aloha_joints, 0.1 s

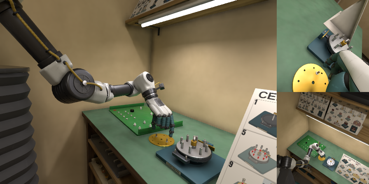R joints 24 20 63 -18 -96 102, 431 -503 46, 0 0 -100, -38 -93 0, 50, tips 15 2 125, 15 92 125, 6 43 74, -10 40 66, -21 39 60. Torso joints 426. Base. Camera -167 -672 323, 89 42 -19, 44 -90 4
[0.421, 0.343, 1.094, -0.320, -1.679, 1.779, 0.52, 0.015, 0.002, 0.125, 0.015, 0.092, 0.125, 0.006, 0.043, 0.074, -0.010, 0.040, 0.066, -0.021, 0.039, 0.060, 0.426, 0.000, 0.000, 0.000]

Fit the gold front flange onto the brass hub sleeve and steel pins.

[0.421, 0.342, 1.090, -0.320, -1.674, 1.779, 0.52, 0.015, 0.003, 0.125, 0.015, 0.091, 0.126, 0.006, 0.043, 0.074, -0.010, 0.040, 0.066, -0.021, 0.039, 0.059, 0.426, 0.000, 0.000, 0.000]
